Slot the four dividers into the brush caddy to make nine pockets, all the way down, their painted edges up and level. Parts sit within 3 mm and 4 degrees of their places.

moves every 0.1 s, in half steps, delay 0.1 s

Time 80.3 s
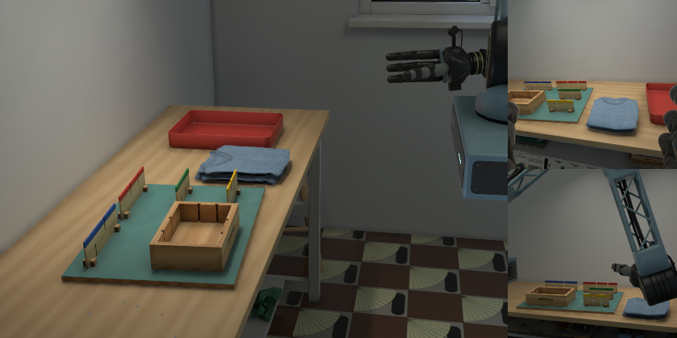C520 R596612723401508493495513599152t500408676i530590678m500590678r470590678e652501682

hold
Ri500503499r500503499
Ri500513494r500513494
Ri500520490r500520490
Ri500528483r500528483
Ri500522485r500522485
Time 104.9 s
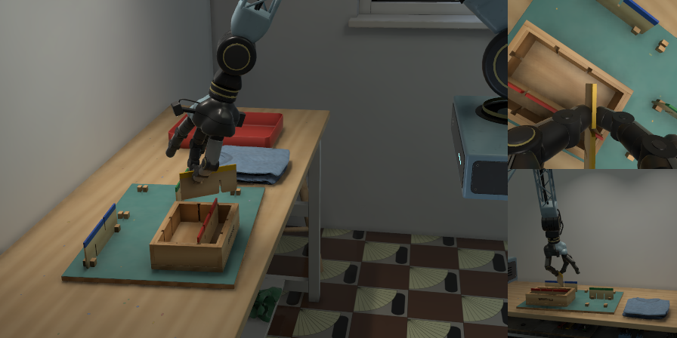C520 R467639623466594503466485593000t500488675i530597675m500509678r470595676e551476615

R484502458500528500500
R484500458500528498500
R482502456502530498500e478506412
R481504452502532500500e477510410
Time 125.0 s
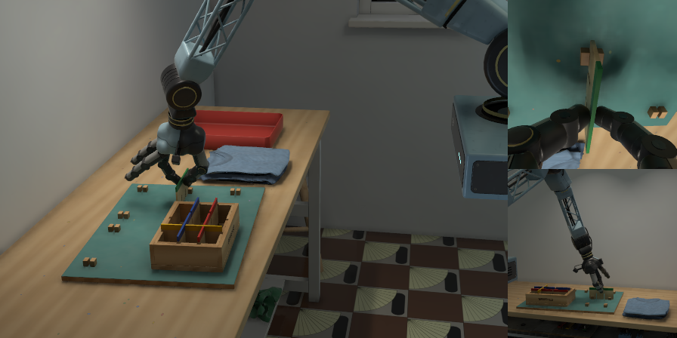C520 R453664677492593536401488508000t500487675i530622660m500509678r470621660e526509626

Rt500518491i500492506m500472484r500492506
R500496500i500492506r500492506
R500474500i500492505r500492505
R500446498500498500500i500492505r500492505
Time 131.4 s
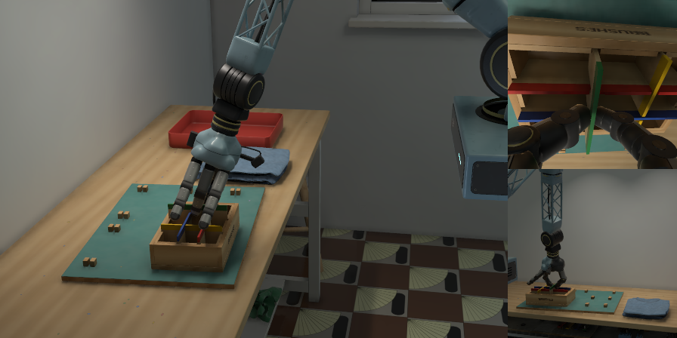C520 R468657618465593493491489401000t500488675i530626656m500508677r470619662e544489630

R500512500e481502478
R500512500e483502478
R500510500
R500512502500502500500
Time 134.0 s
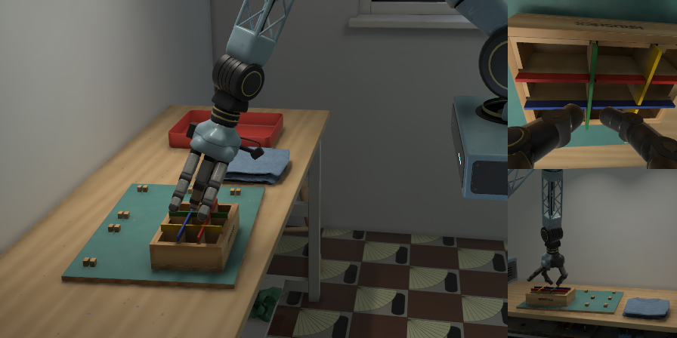C520 R468650618465594494490490401020t500476676i530625656m500520678r470618663e550486634

R518416497r500505496
R523420495r500504496
R522436495
R518454497
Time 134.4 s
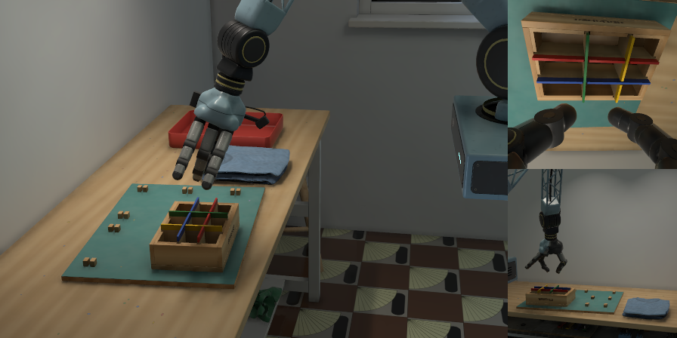C520 R472631617465594493490489401033t500471676i530625657m500527678r470623658e568476640

R508474499
R502490500
hold
hold
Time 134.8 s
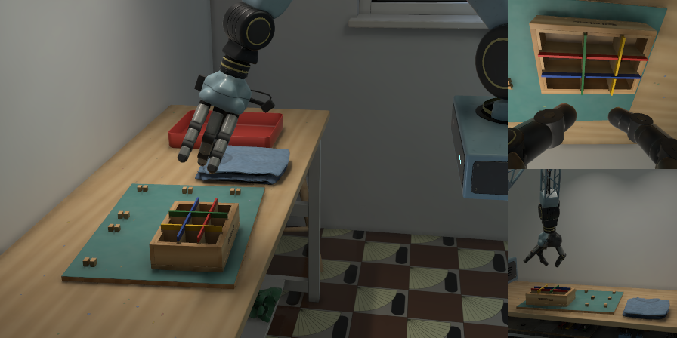C520 R474626616465594493490489401033t500471676i530625657m500527678r470625657e572474640

hold
hold
hold
hold
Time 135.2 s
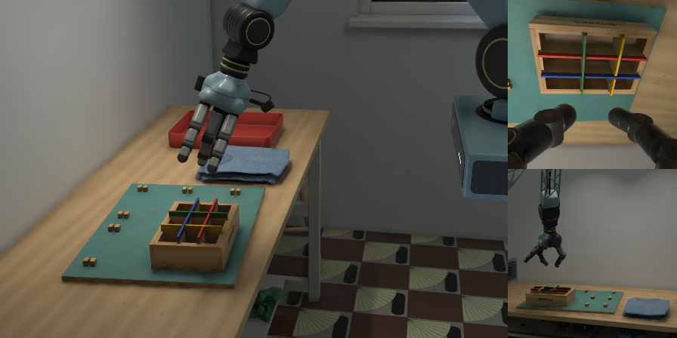C520 R474626616466594493490489401033t500471676i530625657m500527678r470625657e572474641

hold
hold
hold
hold
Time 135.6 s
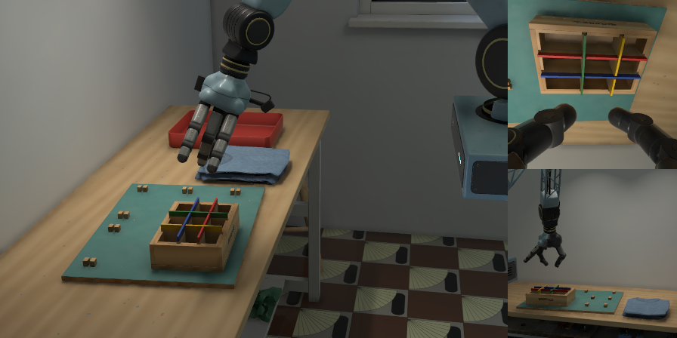C520 R474626616466594493490489401033t500471676i530625657m500527678r470625657e572474641

done
